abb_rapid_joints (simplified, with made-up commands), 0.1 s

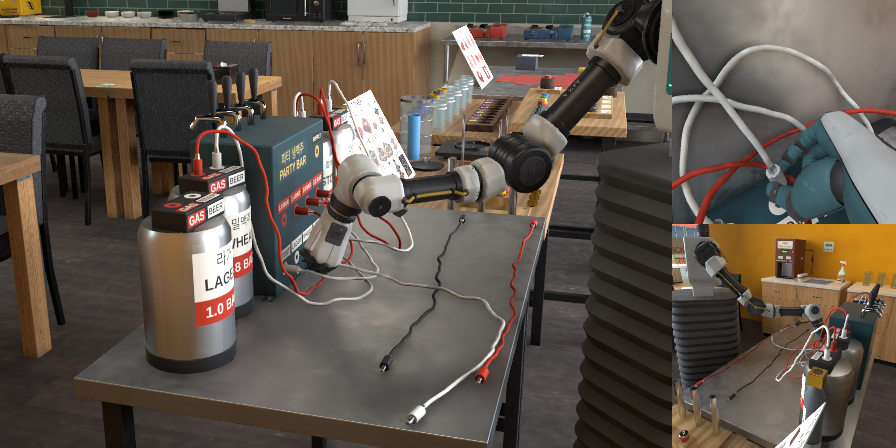R joints 38 9 52 -13 -68 -74, 576 -431 47, 5 -83 -56, 46 52 -72, 3, tips 16 34 124, 16 59 125, 7 45 63, -11 43 56, -22 42 51. Torso joints 360. Base. Camera 1260 1036 630, -42 -85 -30, -89 45 0
MoveAbsJ [37.8,9.2,52.4,-12.5,-68.5,-74.4], v10, fine, tool0;
g_MoveTo 2.9;
Set_thumb [16.0,33.7,124.2];
Set_index [15.8,58.6,124.7];
Set_middle [6.6,44.6,63.1];
Set_ring [-10.6,42.8,56.2];
Set_little [-22.1,41.9,51.1];
Set_torso [359.9];
Set_base [0.0,0.0,0.0];

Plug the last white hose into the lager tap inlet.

MoveAbsJ [39.1,10.6,50.1,-11.2,-67.5,-75.9], v150, fine, tool0;
g_MoveTo 0.0;
Set_thumb [17.6,53.4,117.4];
Set_index [18.9,42.3,118.5];
Set_middle [6.6,44.7,63.1];
Set_ring [-10.8,43.0,55.9];
Set_little [-21.8,41.9,51.1];
Set_base [-0.1,-0.1,0.0];
